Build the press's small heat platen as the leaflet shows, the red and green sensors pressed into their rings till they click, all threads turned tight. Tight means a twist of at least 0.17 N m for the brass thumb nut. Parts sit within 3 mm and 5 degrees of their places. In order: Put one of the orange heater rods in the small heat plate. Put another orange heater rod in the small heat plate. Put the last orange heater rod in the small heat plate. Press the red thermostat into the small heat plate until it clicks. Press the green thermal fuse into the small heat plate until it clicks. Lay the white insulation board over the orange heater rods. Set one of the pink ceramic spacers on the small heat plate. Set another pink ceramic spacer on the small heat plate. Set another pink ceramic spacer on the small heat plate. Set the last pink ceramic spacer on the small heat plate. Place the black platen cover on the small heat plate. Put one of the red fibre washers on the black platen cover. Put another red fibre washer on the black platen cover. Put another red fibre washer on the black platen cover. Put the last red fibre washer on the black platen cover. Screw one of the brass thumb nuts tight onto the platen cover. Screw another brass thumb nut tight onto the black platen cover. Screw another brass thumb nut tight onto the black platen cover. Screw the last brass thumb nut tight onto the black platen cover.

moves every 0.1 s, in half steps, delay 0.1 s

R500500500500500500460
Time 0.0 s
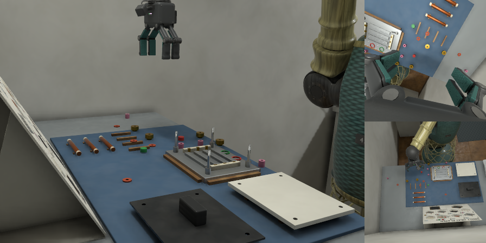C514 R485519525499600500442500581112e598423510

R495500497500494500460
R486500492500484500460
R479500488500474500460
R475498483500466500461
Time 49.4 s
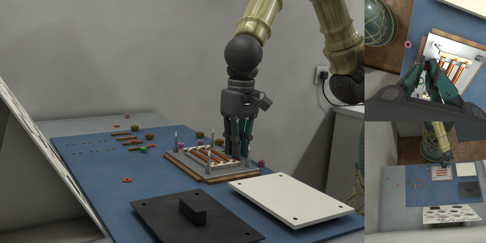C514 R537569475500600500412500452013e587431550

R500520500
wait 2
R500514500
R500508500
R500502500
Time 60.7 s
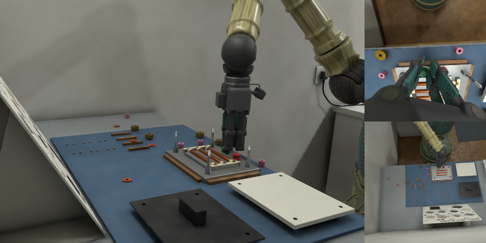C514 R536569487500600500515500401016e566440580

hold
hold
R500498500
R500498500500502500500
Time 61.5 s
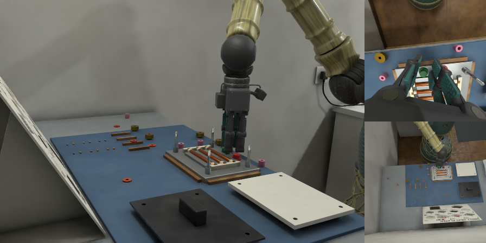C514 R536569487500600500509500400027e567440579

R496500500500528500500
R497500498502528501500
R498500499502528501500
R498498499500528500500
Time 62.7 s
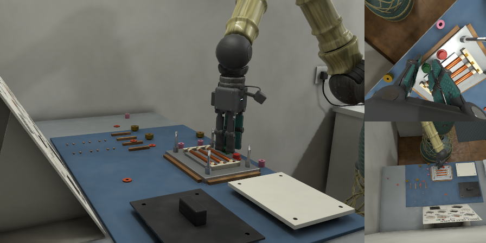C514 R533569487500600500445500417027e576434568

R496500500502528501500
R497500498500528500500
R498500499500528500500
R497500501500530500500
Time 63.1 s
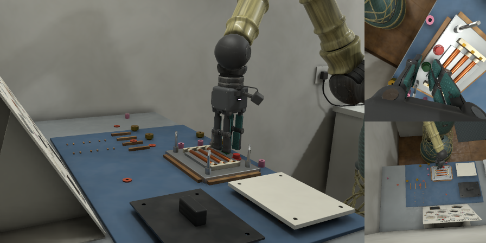C514 R532569487500600500430500429027e579432564

R497498498500528500500
R497498498500526500500
R497500501500522500500
R498500499500516500500
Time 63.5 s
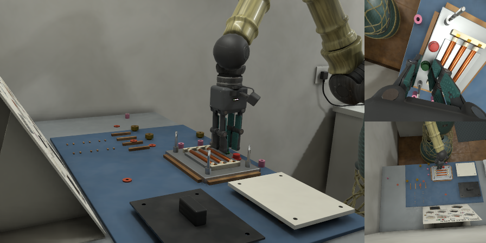C514 R531569487500600500416500445027e583431560

R500500500500510500500
hold
hold
R500498500500498500473
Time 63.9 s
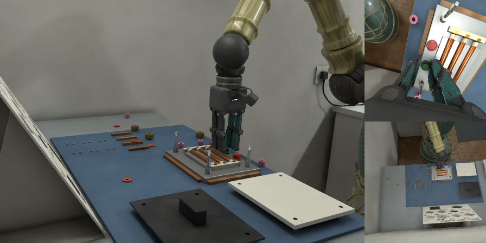C514 R531569487500600500412500453027e584431559

hold
hold
R501500498
hold
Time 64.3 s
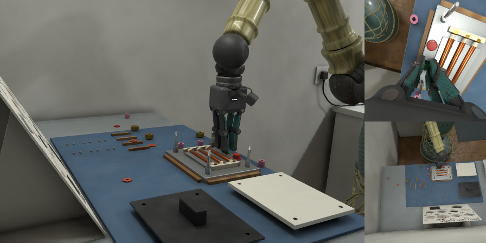C514 R531569487500600500412500452013e584431559

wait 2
R500504500
R500508500
R500512500
R500514500
R500516500
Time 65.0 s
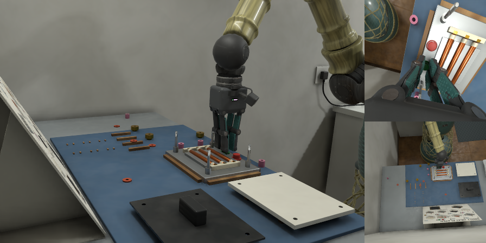C514 R531569487500600500412500452013e583431558

hold
R500514500
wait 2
R500506500e509498489
R500498500e511496493
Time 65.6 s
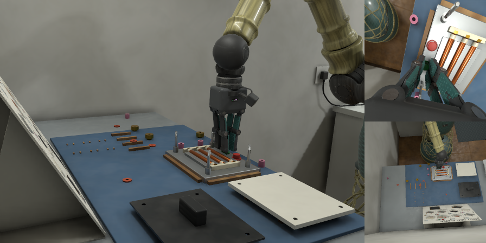C514 R531569487500600500412500452013e583431558

Re505498499
R500496500
hold
hold
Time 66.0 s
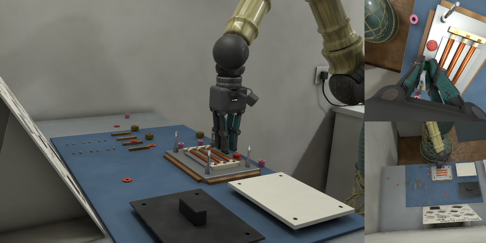C514 R531569487500600500412500452013e585430558

R500496500502500501510
hold
hold
hold
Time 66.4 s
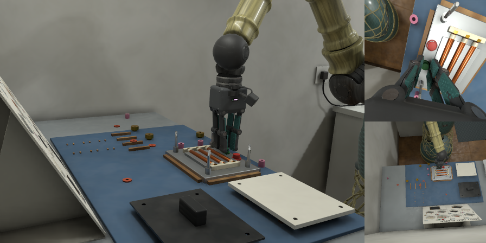C514 R531569487500600500412500452024e585430557

hold
hold
R503478499
R501452498500500500492
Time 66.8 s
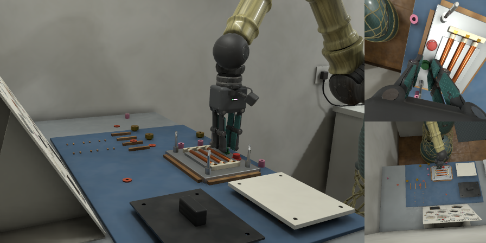C514 R531569487500600500412500452023e585430557

R500430500
R500426500
R500440500500500500500
R501460498
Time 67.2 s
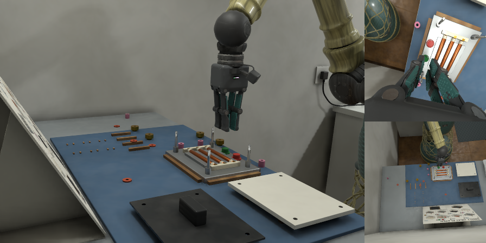C514 R531555487500600500412500452015e590426563

R501480498
hold
hold
hold
hold
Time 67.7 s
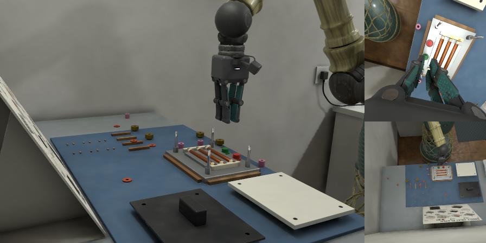C514 R531550486500600500412500452015e592425565

B500500496
B499500485
B498500470
R500498504 B496500455
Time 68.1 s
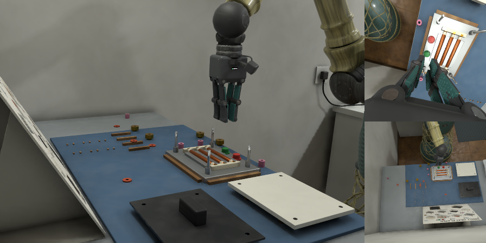C514 R530550491500600501411500455015e593425567

R500498504 B495500442
R500498504 B495500434
B495500431
R500500500 B495500432
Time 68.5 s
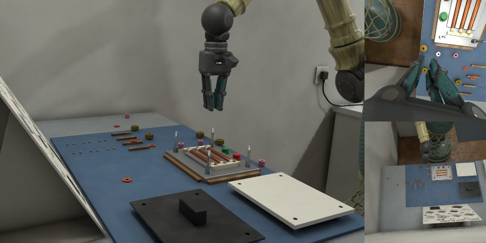C514 R524550524500600500404500471015e599425585

B495500436
B496500445
R501500498 B497500457
R500500496 B498500472
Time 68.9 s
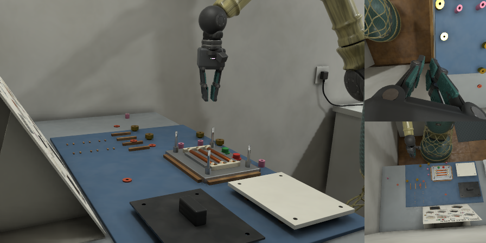C514 R524550557500600500401500489015e609425604

R500500496
R499500495
hold
hold
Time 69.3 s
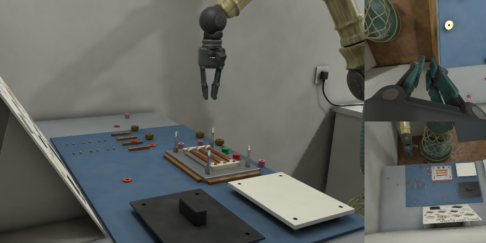C514 R524550562500600500400500492015e612425609

hold
hold
R500482500
R500460500
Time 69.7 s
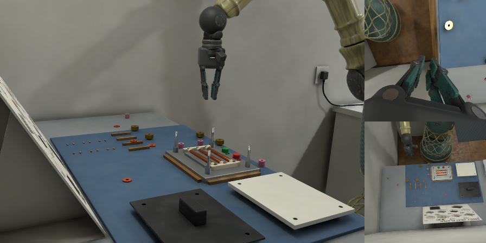C514 R524550562500600500400500492015e612425608

R501444498
R501440498
R500452500
R500466500
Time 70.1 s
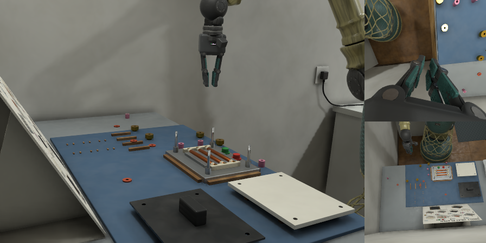C514 R524538562500600500400500492015e617423610

R500484500
hold
hold
R501500498
hold
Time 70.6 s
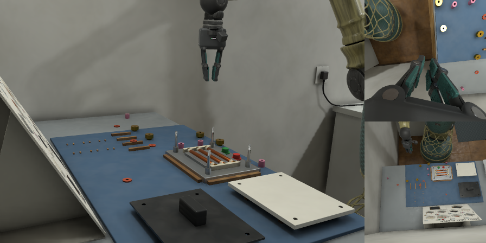C514 R524535562500600500400500492015e619422611

hold
R500502493499498502500
R498504483496496502500
R497508473494494503500e495502493
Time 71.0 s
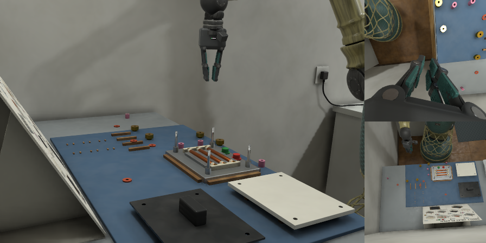C514 R524535562500600500400500492015e619422611

R497512461493492505500e494502487
R497514450490490506500e491504488
R496516438486488508500e488504489
R498520427484486512500e488506489
